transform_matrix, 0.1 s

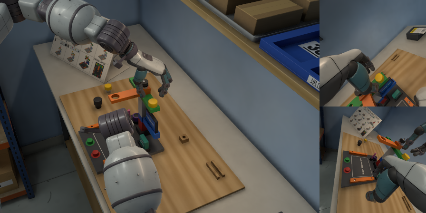R 543 96 147, 0 -1 -100, 58 82 0, 38, tips 21 18 153, 21 98 154, 9 54 93. L 697 180 287, 3 -1 -100, -96 28 -3, 47, tips 21 -24 153, 30 -91 155, 5 -92 154. Base. Camera 268 -699 1057, 35 67 -65, 90 -44 3
right matrix: -0.816 0.578 0.002 0.543 0.578 0.816 -0.006 0.096 -0.005 -0.004 -1.000 0.147; gripper: 0.038; thumb: 0.021 0.018 0.153; index: 0.021 0.098 0.154; middle: 0.009 0.054 0.093
left matrix: -0.280 -0.959 0.032 0.697 -0.960 0.280 -0.007 0.180 -0.002 -0.032 -0.999 0.287; gripper: 0.047; thumb: 0.021 -0.024 0.153; index: 0.030 -0.091 0.155; middle: 0.005 -0.092 0.154
base: 0.000 0.000 0.000

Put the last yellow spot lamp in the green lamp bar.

right matrix: -0.816 0.578 0.002 0.542 0.578 0.816 -0.007 0.097 -0.006 -0.005 -1.000 0.147
left matrix: -0.378 -0.925 0.031 0.699 -0.926 0.378 -0.010 0.221 -0.002 -0.032 -0.999 0.309; gripper: 0.049; thumb: 0.021 -0.023 0.153; index: 0.030 -0.092 0.155; middle: 0.005 -0.093 0.154
